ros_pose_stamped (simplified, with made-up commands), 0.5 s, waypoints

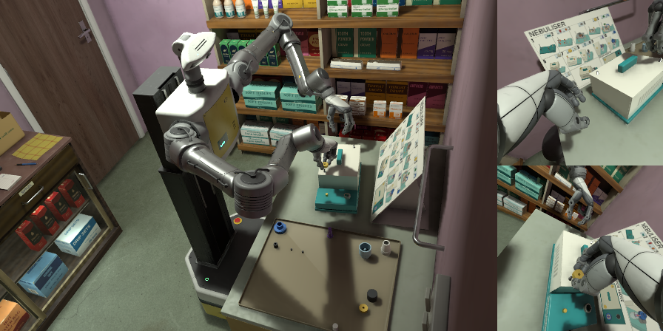R 493 29 151, 0 -1 -100, 30 95 -1, 17, tips 16 35 134, 25 67 135, 7 69 135, -11 47 60. L 487 293 108, 3 -37 -93, -98 18 -11, 32, tips 15 -27 134, 26 -75 135, 7 -75 135, -11 -44 71. Base. Camera 832 -1060 1168, -39 65 -65, 91 37 -18
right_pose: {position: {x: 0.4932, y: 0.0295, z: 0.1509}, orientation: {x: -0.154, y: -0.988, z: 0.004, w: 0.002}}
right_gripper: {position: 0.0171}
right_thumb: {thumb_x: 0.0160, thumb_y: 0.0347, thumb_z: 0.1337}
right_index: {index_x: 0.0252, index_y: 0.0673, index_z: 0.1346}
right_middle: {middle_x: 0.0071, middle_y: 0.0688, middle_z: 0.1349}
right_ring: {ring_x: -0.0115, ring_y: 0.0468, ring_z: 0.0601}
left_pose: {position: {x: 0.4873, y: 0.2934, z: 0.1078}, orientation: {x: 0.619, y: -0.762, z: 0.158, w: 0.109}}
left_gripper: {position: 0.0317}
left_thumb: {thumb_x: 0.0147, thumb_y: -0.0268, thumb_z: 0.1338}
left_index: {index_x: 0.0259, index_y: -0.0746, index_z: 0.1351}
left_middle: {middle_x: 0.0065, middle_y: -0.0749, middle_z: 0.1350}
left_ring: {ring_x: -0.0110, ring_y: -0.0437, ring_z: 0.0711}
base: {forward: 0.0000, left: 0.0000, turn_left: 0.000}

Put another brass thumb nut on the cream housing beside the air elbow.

right_pose: {position: {x: 0.4917, y: 0.0340, z: 0.1437}, orientation: {x: -0.148, y: -0.989, z: 0.002, w: 0.002}}
right_gripper: {position: 0.0026}
right_thumb: {thumb_x: 0.0150, thumb_y: 0.0417, thumb_z: 0.1317}
right_index: {index_x: 0.0252, index_y: 0.0654, index_z: 0.1346}
right_middle: {middle_x: 0.0070, middle_y: 0.0639, middle_z: 0.1338}
right_ring: {ring_x: -0.0115, ring_y: 0.0469, ring_z: 0.0601}
left_pose: {position: {x: 0.4871, y: 0.2928, z: 0.1078}, orientation: {x: 0.619, y: -0.762, z: 0.157, w: 0.109}}
left_thumb: {thumb_x: 0.0143, thumb_y: -0.0267, thumb_z: 0.1340}
left_ring: {ring_x: -0.0110, ring_y: -0.0437, ring_z: 0.0712}
